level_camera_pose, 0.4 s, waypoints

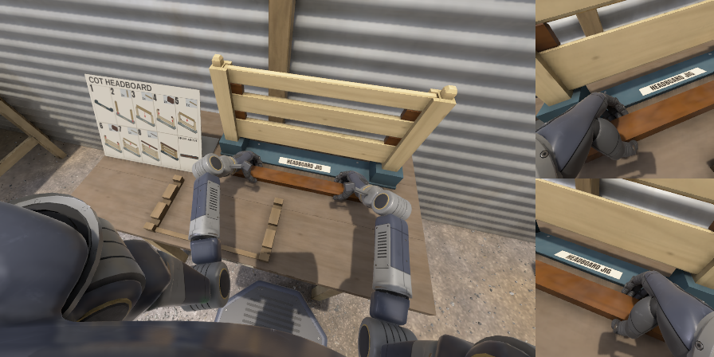R 249 660 391, -37 91 20, 25 -11 96, 50, tips 15 14 124, 21 80 126, 4 79 125, -12 79 122, -27 78 109. L -43 661 464, 42 91 0, -24 11 -96, 49, tips 15 -15 124, 21 -79 126, 4 -79 126, -12 -80 122, -27 -79 110. Base. Camera 1379, 0 83 55, 100 0 0
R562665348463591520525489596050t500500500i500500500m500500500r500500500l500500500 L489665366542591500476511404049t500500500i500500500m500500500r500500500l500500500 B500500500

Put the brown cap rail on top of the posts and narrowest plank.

R562665348463591520525489596031t502522495i500488498m500493500r500495500l500497500 L489665366542591499476511404030t502468491i500516497m500509498r500509499l500504500
